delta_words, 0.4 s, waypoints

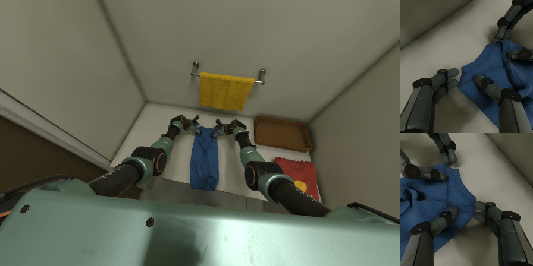R 102 770 515, -43 79 44, 61 -11 79, 29, tips 0 -23 145, 12 23 147, -12 22 147. L -8 770 544, 46 79 41, 55 11 -83, 29, tips 0 23 145, 12 -22 146, -12 -23 147. Base. Head 5 57. Camera 790, 0 84 54, 100 0 0

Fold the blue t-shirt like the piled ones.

R down 3 tipaway 0 close 14t500507500i500492500m500492500 L down 3 tipaway 0 close 15t500492500i500508500m500508500 B500500500
